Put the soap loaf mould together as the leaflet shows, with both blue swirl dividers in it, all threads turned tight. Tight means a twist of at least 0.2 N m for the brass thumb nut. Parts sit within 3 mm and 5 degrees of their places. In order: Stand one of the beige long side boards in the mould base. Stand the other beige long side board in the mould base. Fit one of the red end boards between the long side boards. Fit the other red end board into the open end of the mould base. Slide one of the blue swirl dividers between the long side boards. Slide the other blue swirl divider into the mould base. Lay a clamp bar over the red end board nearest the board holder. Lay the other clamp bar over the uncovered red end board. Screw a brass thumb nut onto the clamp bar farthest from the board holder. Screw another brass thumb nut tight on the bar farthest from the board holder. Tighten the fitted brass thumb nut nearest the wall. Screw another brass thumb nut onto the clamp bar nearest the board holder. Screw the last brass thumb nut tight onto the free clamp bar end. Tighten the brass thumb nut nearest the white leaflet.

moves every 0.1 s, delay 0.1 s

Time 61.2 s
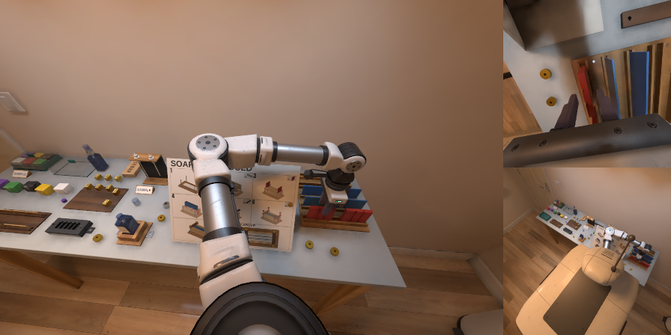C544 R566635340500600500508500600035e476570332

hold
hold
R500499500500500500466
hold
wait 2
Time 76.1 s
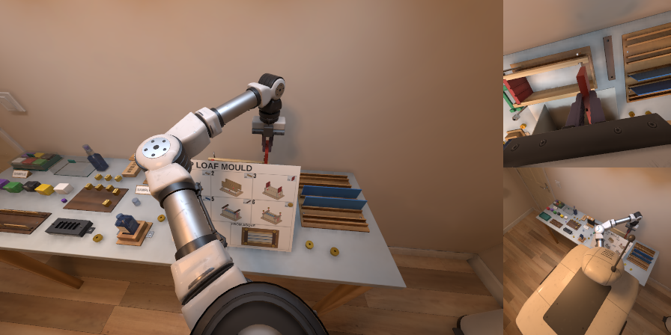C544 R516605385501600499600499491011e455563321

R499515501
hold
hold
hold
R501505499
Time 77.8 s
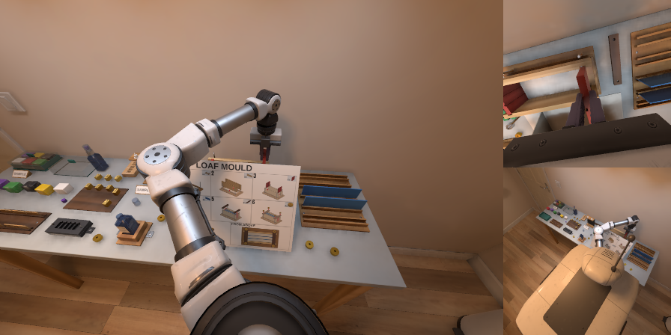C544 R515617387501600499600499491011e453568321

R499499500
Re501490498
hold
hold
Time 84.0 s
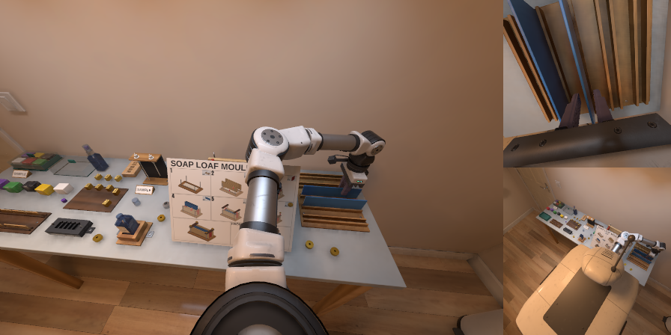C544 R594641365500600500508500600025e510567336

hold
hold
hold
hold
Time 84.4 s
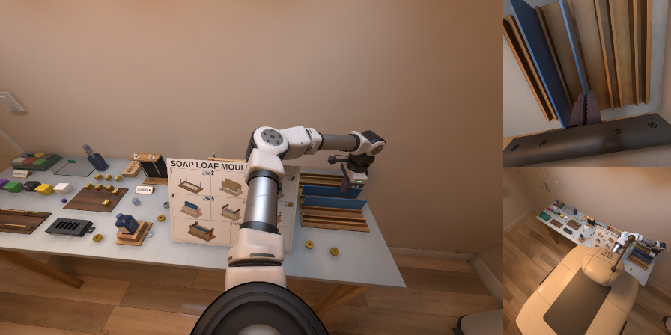C544 R594641365500600500508500600003e510567336

R500488500
R498475501
R490465507
R480463515
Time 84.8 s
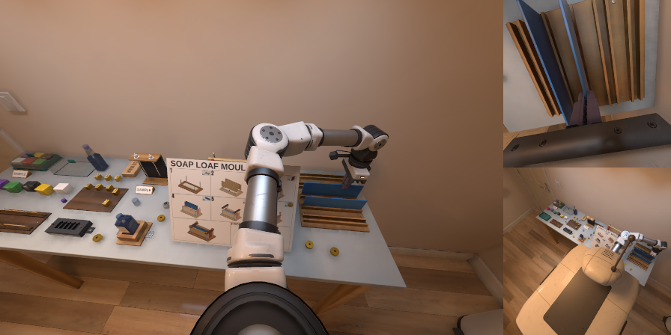C544 R594634365500600500508500600003e510565335

R468464524
R460467529
R455470532499500500500
R453472532
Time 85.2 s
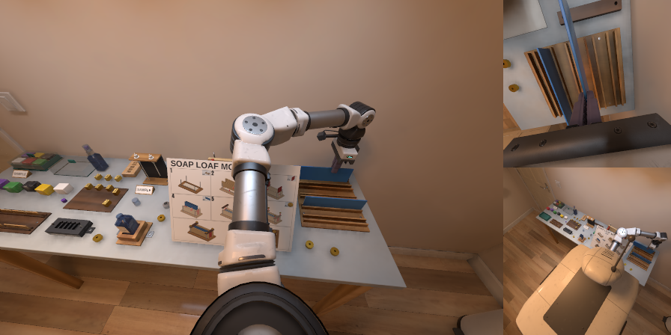C544 R580620376500600500508500600003e501558334

R450476529500501500500
R447480525
R442488518
R439495511
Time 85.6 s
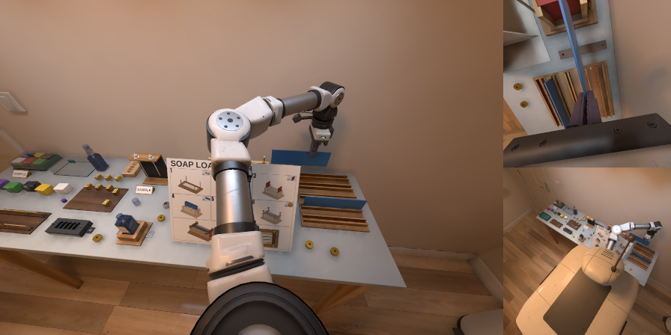C544 R558610387500600500509500600003e489554332

R437499504
R437500499499501500500
R437500496
R438500495
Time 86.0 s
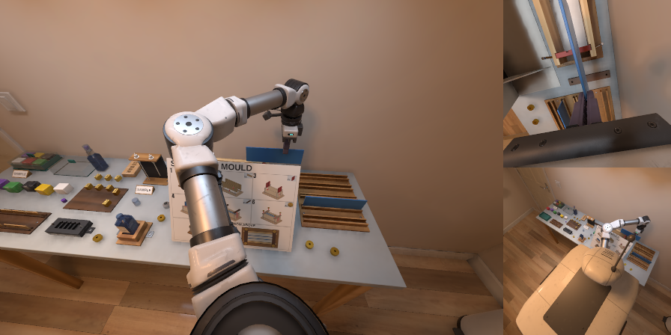C544 R532610388501600500510500600003e470553326

R438499495
R439498494
R444494494
R454491495500501500500
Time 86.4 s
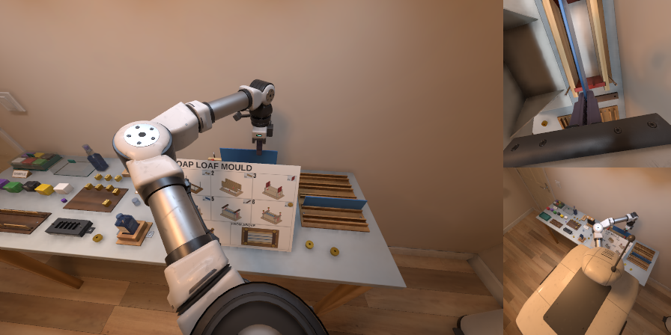C544 R506609386500600500510500599003e452553315

R472492497
R487497499
R496508500
R499516500
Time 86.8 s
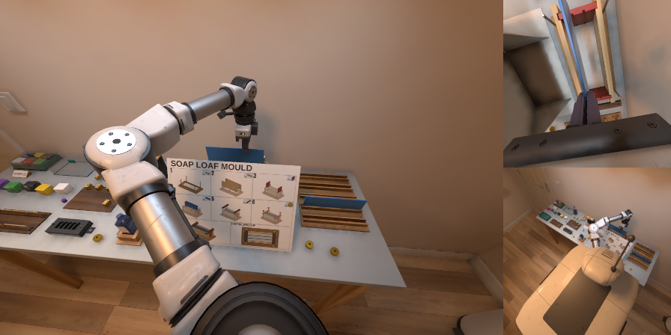C544 R496607385501600500511500599003e445552309

R500513500
R500505500
hold
hold
R501507501
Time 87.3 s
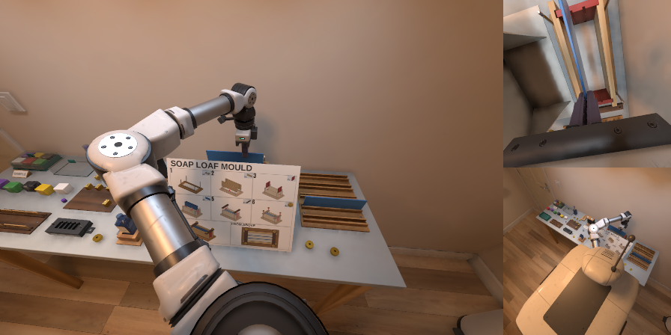C544 R496611385500600500511500599003e445554310

R502514502500500501500
R502515501
R501512500e500502501
R500509500e499502500
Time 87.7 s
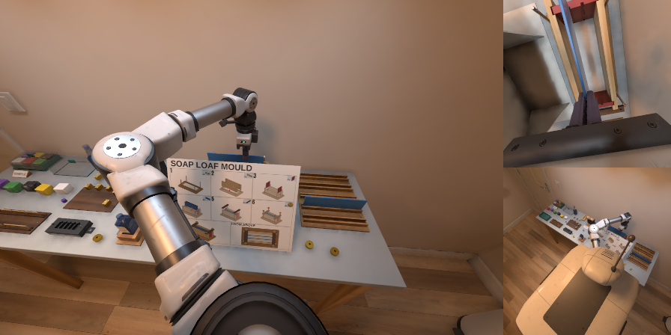C544 R496616385500600500511500599003e445556310

R500507500e500501501
R500505500
hold
hold
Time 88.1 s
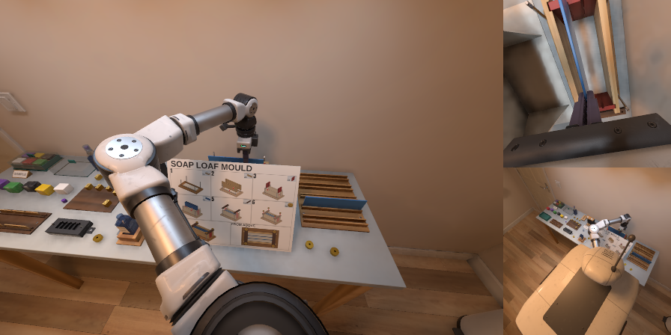C544 R496619385500600500511500599003e445557311

hold
R500509500
R500520500
R500527500
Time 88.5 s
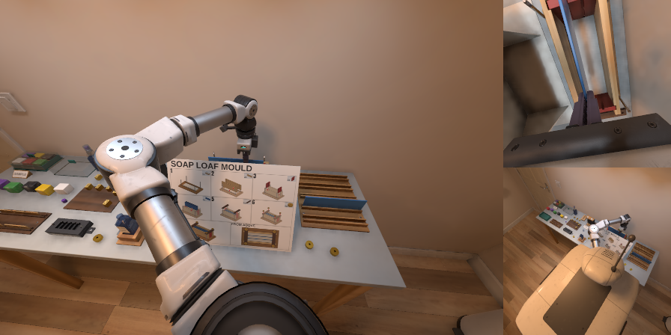C544 R496622385500600500511500599003e445557311

R500527500
R500524500
R500519500
R500516500
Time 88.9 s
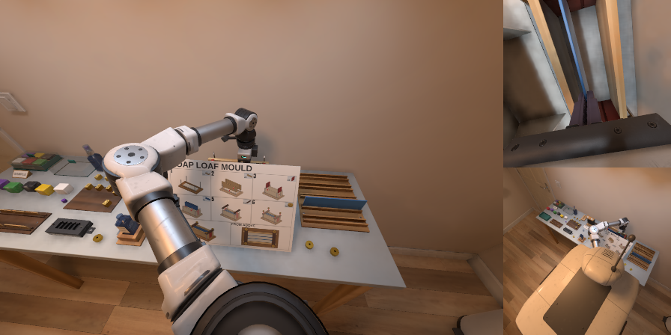C544 R496632385500600500511500599003e444563312

R500512500
R500507500
hold
hold
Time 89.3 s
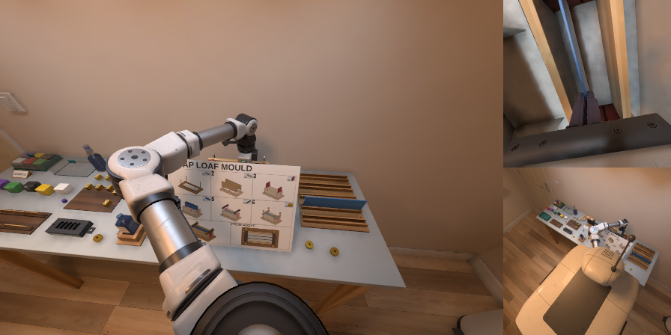C544 R496636385500600500511500599003e444565313

R500502499500500500511
hold
hold
hold
R500502500499500500500
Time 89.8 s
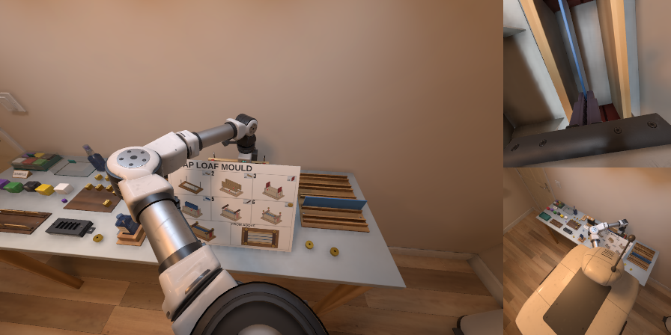C544 R496636385500600501511499599003e444565312

hold
hold
hold
R500487500
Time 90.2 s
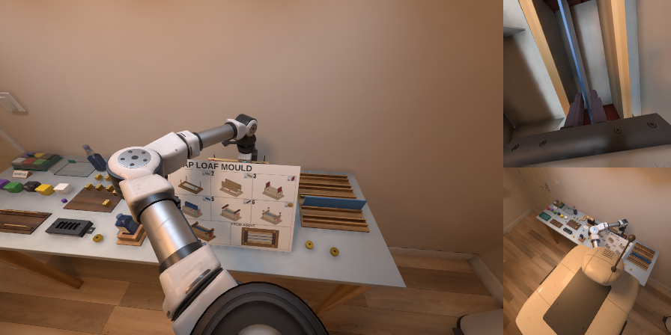C544 R496637385500600500511500599014e444565313

R501475500500500500512
R506467498
R515467495
R530478490
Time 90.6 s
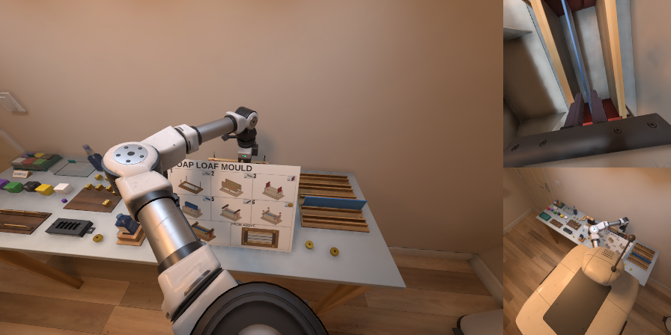C544 R497628385500600500511500599014e444561312

R543490485500499500500
R553499482
R558502480
R559503479
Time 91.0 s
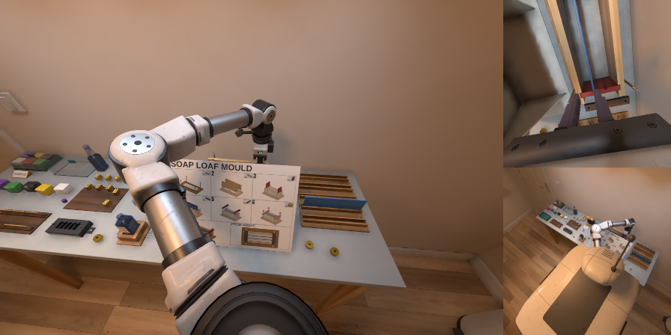C544 R513622379499600500510500600026e450557315

R559502479
R560501479
R560501480500499500500
R559501480
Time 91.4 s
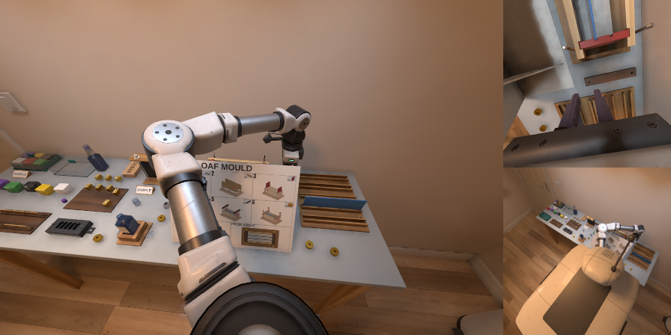C544 R538623371499600500510500600026e462556323

R559500479
R559500479
R559500479
R559500480500499499500
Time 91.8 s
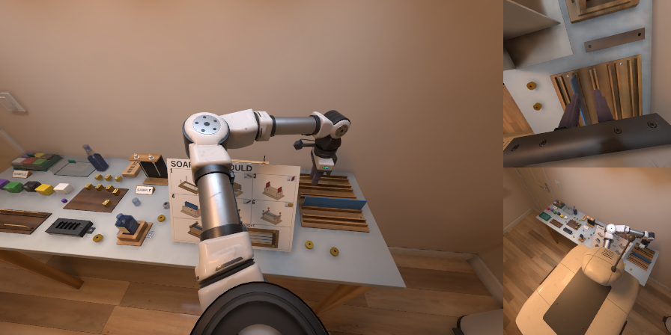C544 R563623362499600500509500600026e480555330

R558501480
R553504481
R544509484
R526517491
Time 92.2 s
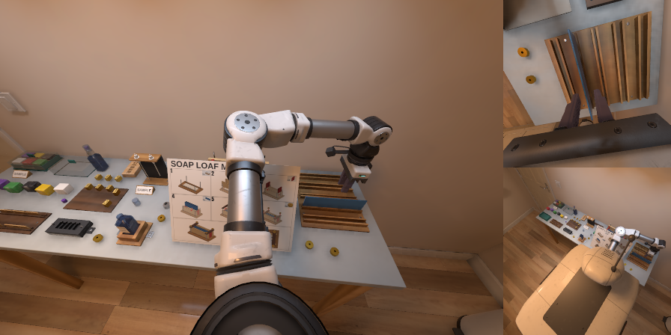C544 R587624354500600499508501600026e499556333

R509522497
R500515500
hold
R500500500501500500500
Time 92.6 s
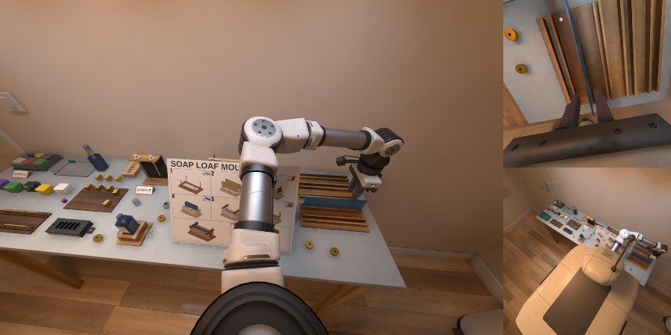C544 R594631351500600499508501600026e506560334

hold
hold
R498511501
R498521501
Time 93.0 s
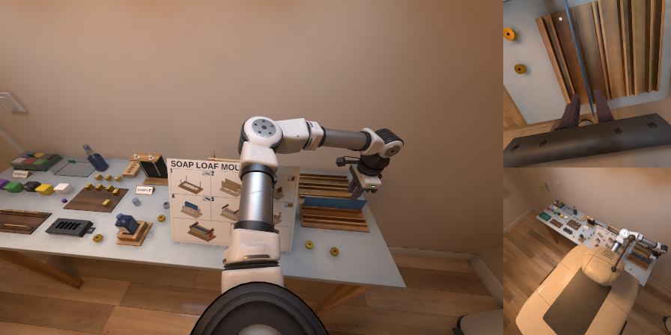C544 R594631351500600500508500600026e506560334

R498526500
R500522500
R500513500
R500504500
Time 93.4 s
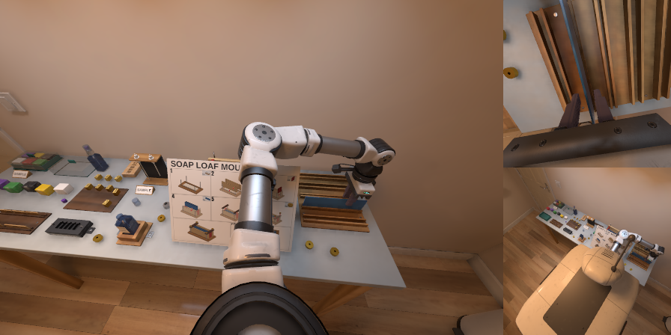C544 R593639351500600500508500600026e506564335

hold
R500500500500500500474
hold
hold
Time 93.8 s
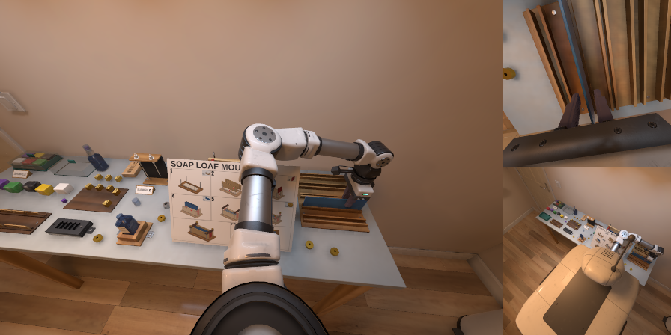C544 R593641351500600500508500600026e506565335

hold
hold
hold
hold
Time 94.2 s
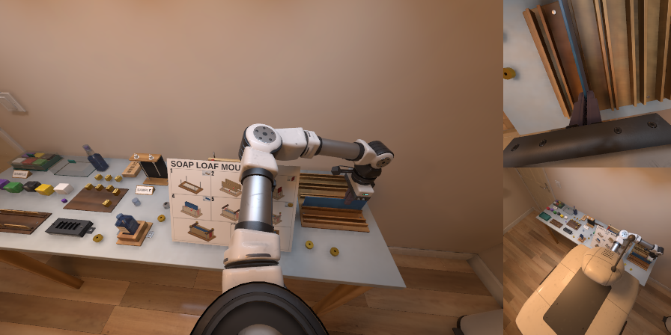C544 R593641351500600500508500600003e506565336

hold
R500487500
R498474502
R490465509
R481464519
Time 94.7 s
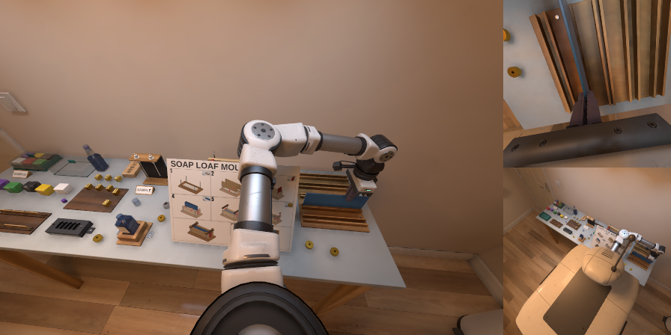C544 R592635352500600500508500600003e505562335

R471465530
R463469536499500500500
R458471539
R457473539
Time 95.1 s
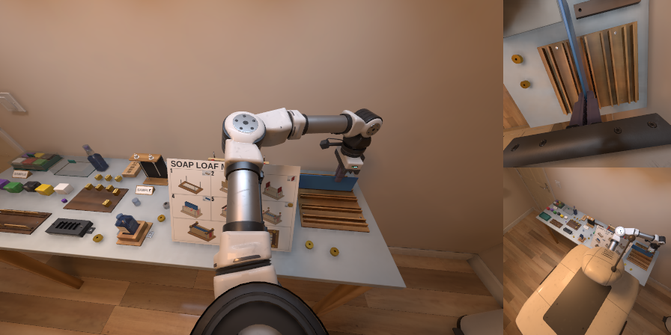C544 R580621365500600500508500600003e496556333

R455476538500501500500
R451480536
R446487531
R442494525
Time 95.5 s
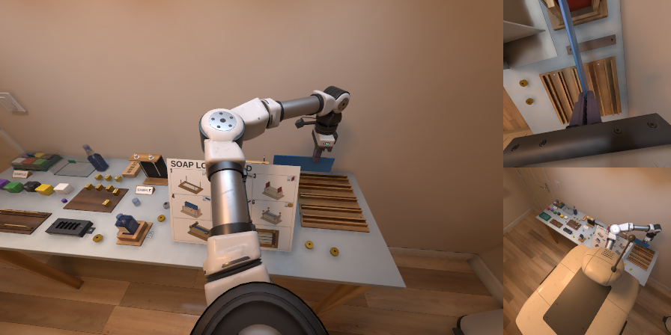C544 R560611380501600500509500600003e485554331

R439499519
R438500515
R437500511
R436499508500501500500
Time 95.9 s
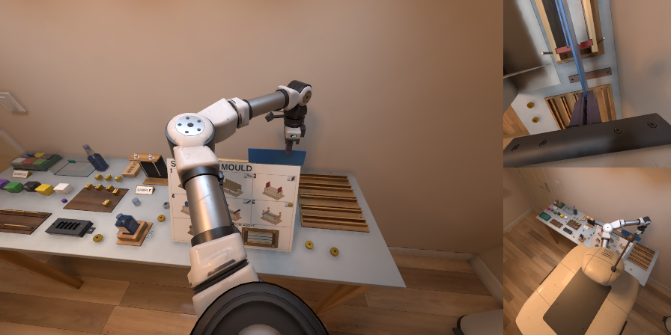C544 R534610388501600500509500600003e470554326

R436499507
R437498507
R443495507
R452492505
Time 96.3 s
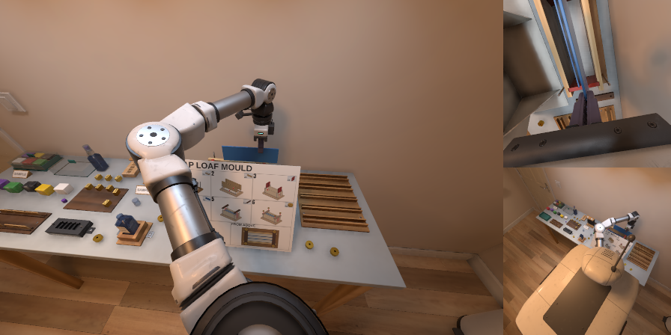C544 R508610391501600500510500599003e455555318

R469492503
R485495502
R496506501
R500516500
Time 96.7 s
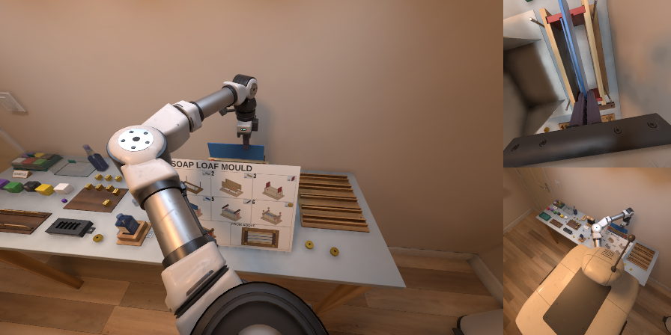C544 R496607392501600500510500599003e450554314

R501514499
R500506500
hold
hold
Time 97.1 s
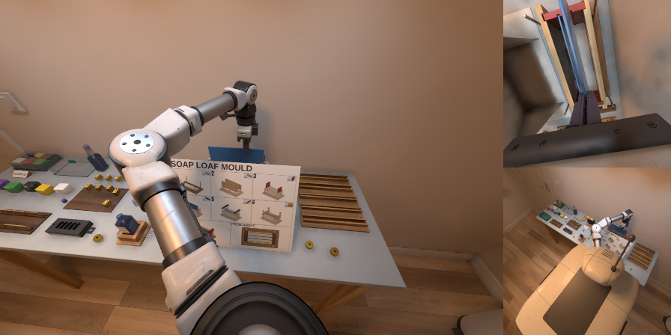C544 R496612392500600500510500599003e449556314

R501507500e500499500
R501514500
R501514499501501500500
R501511500
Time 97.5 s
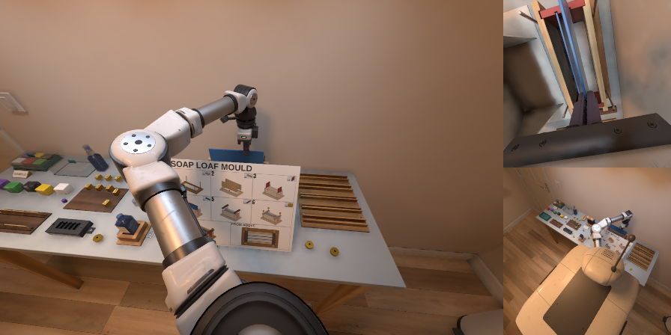C544 R497616392500600500510500599003e449557315

R500508500
R500507500
R500504500
R500502500
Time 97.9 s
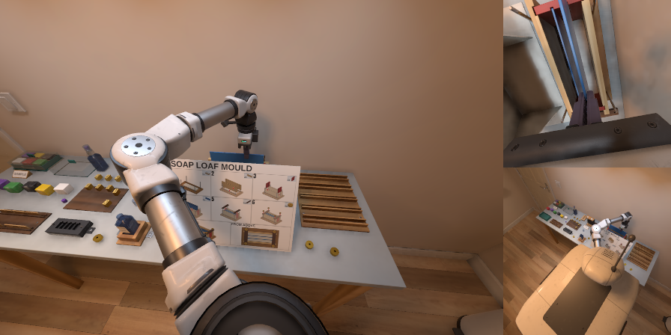C544 R497619392501600501511499599003e448558315

hold
hold
hold
hold
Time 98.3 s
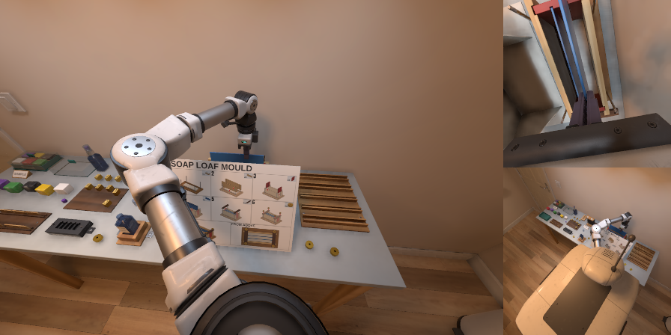C544 R497619392501600501511499599003e448559315

R500509500
R500519500
R500527500
R500527500
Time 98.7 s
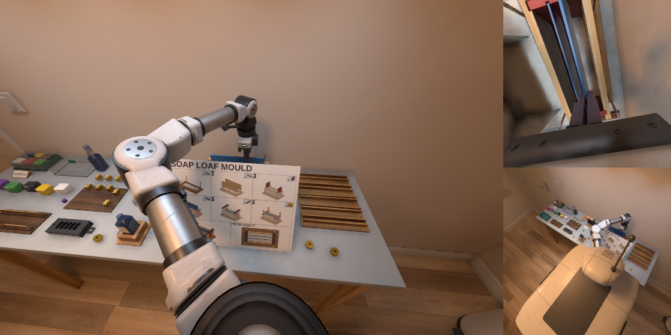C544 R497624392501600501511499599003e448561315

R500524500
R500520500
R500516500
R500512500
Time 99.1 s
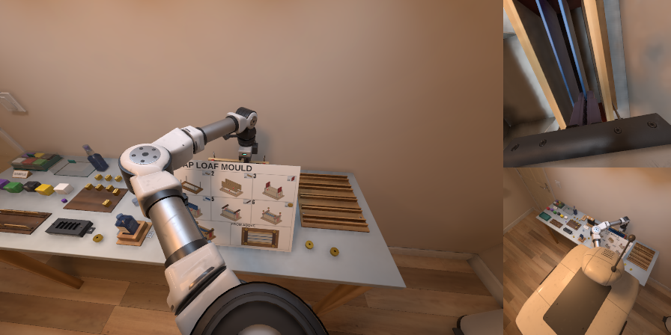C544 R497634392501600501511499599003e448565316

R500506500
hold
hold
R500501500499500500511
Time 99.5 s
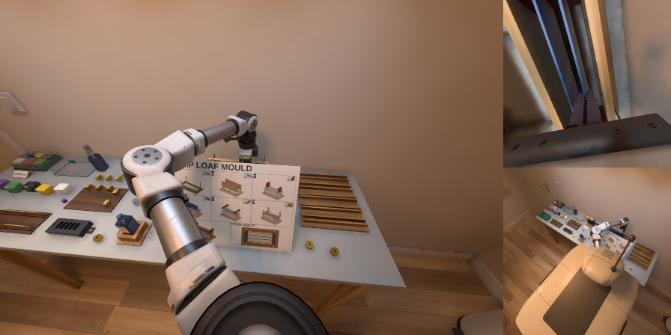C544 R497636392500600501511499599003e448567316

hold
hold
hold
hold
hold
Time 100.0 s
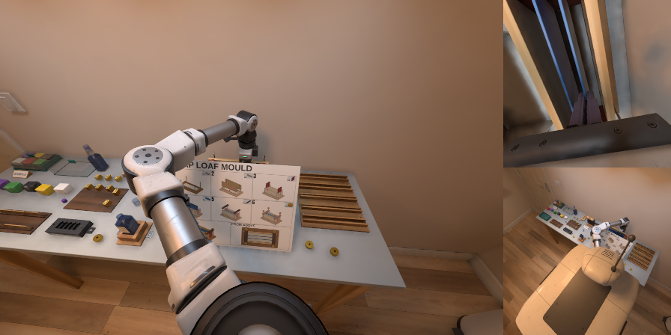C544 R497636392500600500511500599003e448567316

hold
hold
hold
hold
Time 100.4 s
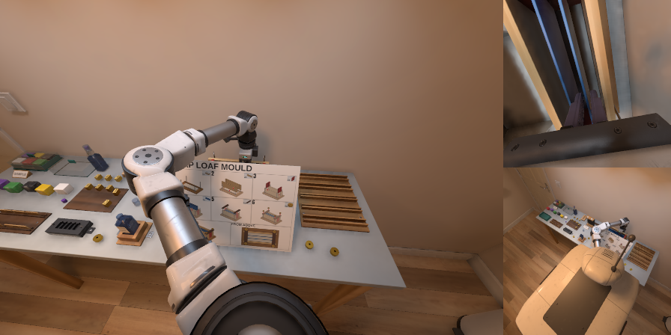C544 R497637392500600500511500599014e448567316

hold
Re501492499
Re506478499
Re511467499
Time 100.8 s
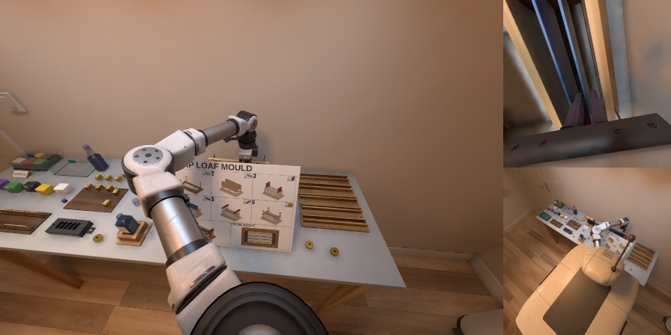C544 R497637392500600500511500599014e448566316

Re514465499
Re516467499
R500499501e518469500
Re519471500
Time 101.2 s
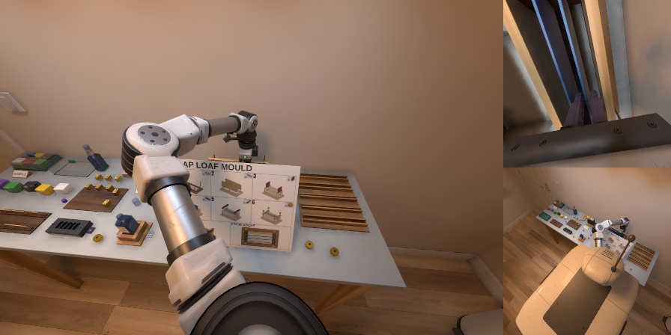C544 R497637392500600500511500599014e454552316

R500499500501500500500e519474499
R500499500e513483499
Re505493500
hold
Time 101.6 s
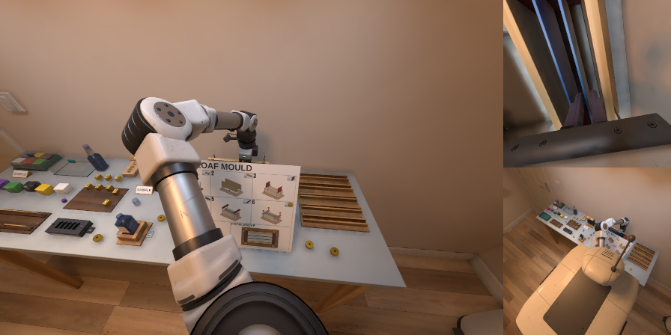C544 R497636392500600501511499599014e461542316

hold
hold
R500489500e496500497
R501477500500501500528e492500495
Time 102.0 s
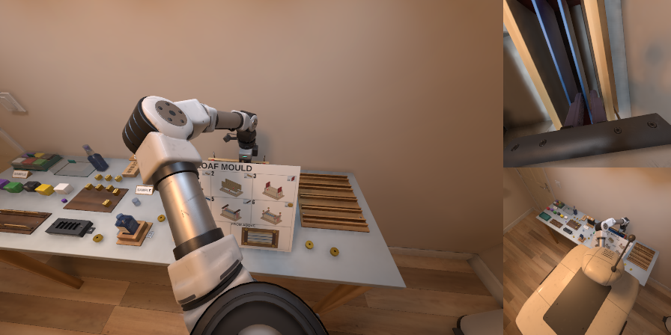C544 R497636392500600501511499599014e461542316

R504470500500508500500e489502494
R509471499499516500500e489507497
R520479498499522500500e493514503
R531488498499527500500e498522509
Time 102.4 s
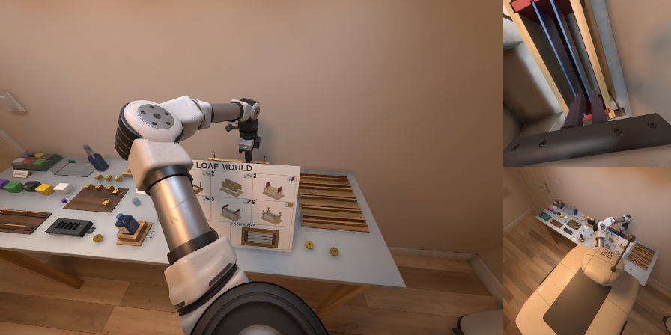C544 R499624392500600501526499597018e457543315

R542494497500533500500e504527515
R548496497500538500500e513522517
R548502496499540500500e520514517
R545509496499540500500
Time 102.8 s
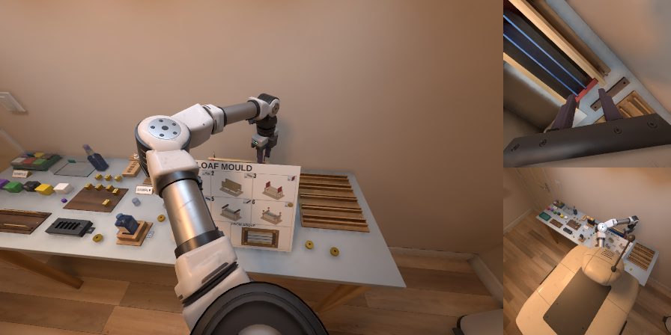C544 R517621391500600501569500573042e459552320

R542520497500541500500
R540530497500541500500
R536537497499540500500
R530539497499536500500
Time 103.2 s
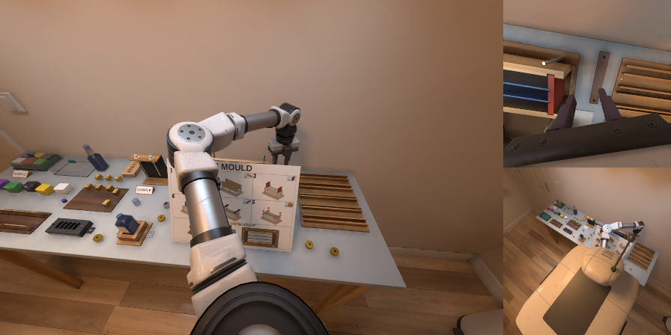C544 R532629390500600500596500529042e468559327

R518534498500525499500
R507526499500514499500
R501515500500506500500
hold
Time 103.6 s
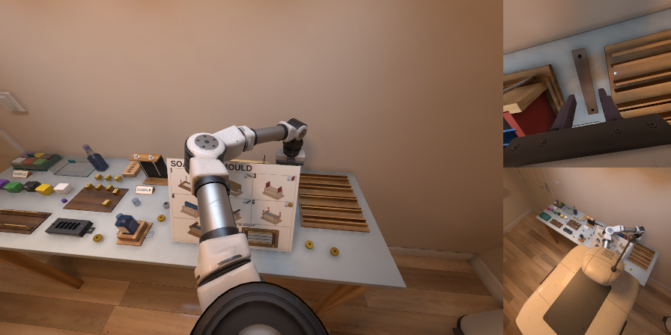C544 R541644389500600499599500490042e473568331

hold
hold
hold
hold
Re502490499
